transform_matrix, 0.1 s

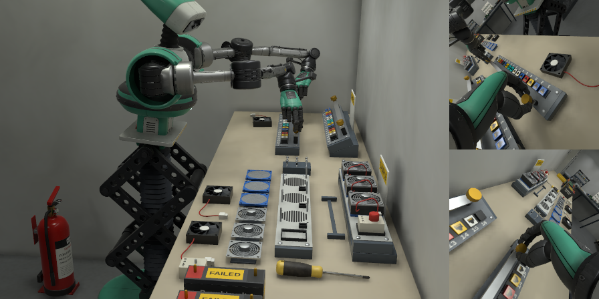R 494 56 954, 6 -1 -100, 22 -98 2, 17, tips 16 30 125, 24 61 126, 7 62 125, -10 43 56, -22 42 51. L 494 456 954, -2 -1 -100, 42 91 -2, 17, tips 16 -29 124, 24 -61 126, 6 -62 125, -10 -43 56, -22 -42 51. Base. Camera 480 -1926 1509, -12 94 -31, 99 12 -1
right matrix: 0.973 0.221 0.062 0.494 0.221 -0.975 -0.006 0.056 0.059 0.020 -0.998 0.954; gripper: 0.017; thumb: 0.016 0.030 0.125; index: 0.024 0.061 0.126; middle: 0.007 0.062 0.125; ring: -0.010 0.043 0.056; little: -0.022 0.042 0.051
left matrix: -0.906 0.423 -0.024 0.494 0.424 0.906 -0.014 0.456 0.016 -0.023 -1.000 0.954; gripper: 0.017; thumb: 0.016 -0.029 0.124; index: 0.024 -0.061 0.126; middle: 0.006 -0.062 0.125; ring: -0.010 -0.043 0.056; little: -0.022 -0.042 0.051
base: 0.000 0.000 0.000

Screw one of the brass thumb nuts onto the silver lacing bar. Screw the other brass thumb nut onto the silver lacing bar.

right matrix: 0.974 0.220 0.061 0.494 0.221 -0.975 -0.004 0.057 0.059 0.018 -0.998 0.958; gripper: 0.002; thumb: 0.020 0.045 0.121; index: 0.022 0.049 0.123; middle: 0.006 0.054 0.122; little: -0.021 0.041 0.051
left matrix: -0.905 0.425 -0.025 0.494 0.425 0.905 -0.013 0.456 0.017 -0.022 -1.000 0.958; gripper: 0.003; thumb: 0.015 -0.043 0.120; index: 0.023 -0.053 0.122; middle: 0.006 -0.056 0.123; ring: -0.010 -0.042 0.056; little: -0.021 -0.041 0.051
